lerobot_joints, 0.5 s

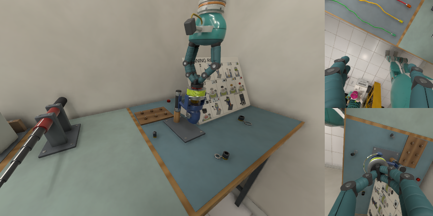R joints 89 107 -80 128 102 -78 41, 327 -381 212, 6 0 -100, 100 -2 6, 2, tips 0 -11 145, 12 8 146, -12 9 146. L joints 58 99 -17 125 -62 108 -33, 290 342 338, 1 0 -100, 10 -100 0, 126, tips 0 75 145, 12 -74 147, -12 -74 147. Torso joints 486. Base. Head -46 26. Camera 172 -67 272, 63 -65 -43, -72 -70 0
{"right_j1.pos": 88.7, "right_j2.pos": 106.9, "right_j3.pos": -80.3, "right_j4.pos": 127.8, "right_j5.pos": 101.8, "right_j6.pos": -78.0, "right_j7.pos": 40.8, "right_grip.pos": 2, "right_thumb_x.pos": 0.0, "right_thumb_y.pos": -10.9, "right_thumb_z.pos": 145.0, "right_index_x.pos": 11.5, "right_index_y.pos": 8.2, "right_index_z.pos": 146.1, "right_middle_x.pos": -11.5, "right_middle_y.pos": 8.8, "right_middle_z.pos": 146.3, "left_j1.pos": 58.2, "left_j2.pos": 98.5, "left_j3.pos": -17.1, "left_j4.pos": 124.6, "left_j5.pos": -61.6, "left_j6.pos": 107.8, "left_j7.pos": -33.0, "left_grip.pos": 100, "left_thumb_x.pos": 0.0, "left_thumb_y.pos": 75.1, "left_thumb_z.pos": 145.4, "left_index_x.pos": 11.5, "left_index_y.pos": -74.1, "left_index_z.pos": 146.5, "left_middle_x.pos": -11.5, "left_middle_y.pos": -74.1, "left_middle_z.pos": 146.5, "t1.pos": 485.7, "forward.pos": 0.0, "left.pos": 0.0, "turn_left.pos": 0.0, "pan.pos": -45.8, "tilt.pos": 25.7}

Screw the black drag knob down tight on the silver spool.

{"right_j1.pos": 87.4, "right_j2.pos": 104.0, "right_j3.pos": -77.7, "right_j4.pos": 127.4, "right_j5.pos": 100.8, "right_j6.pos": -81.7, "right_j7.pos": 103.2, "right_grip.pos": 0, "right_thumb_x.pos": 0.0, "right_thumb_y.pos": 20.9, "right_thumb_z.pos": 124.5, "right_index_x.pos": 11.5, "right_index_y.pos": -16.2, "right_index_z.pos": 132.5, "right_middle_x.pos": -11.5, "right_middle_y.pos": -17.0, "right_middle_z.pos": 132.4, "left_j1.pos": 57.9, "left_j2.pos": 98.7, "left_j3.pos": -17.1, "left_j4.pos": 124.4, "left_j5.pos": -61.6, "left_j6.pos": 107.6, "left_j7.pos": -33.3, "left_grip.pos": 100, "left_thumb_x.pos": 0.0, "left_thumb_y.pos": 75.2, "left_thumb_z.pos": 145.4, "left_index_x.pos": 11.5, "left_index_y.pos": -74.1, "left_index_z.pos": 146.5, "left_middle_x.pos": -11.5, "left_middle_y.pos": -74.1, "left_middle_z.pos": 146.5, "t1.pos": 485.7, "forward.pos": 0.0, "left.pos": 0.1, "turn_left.pos": 0.0, "pan.pos": -45.8, "tilt.pos": 25.7}
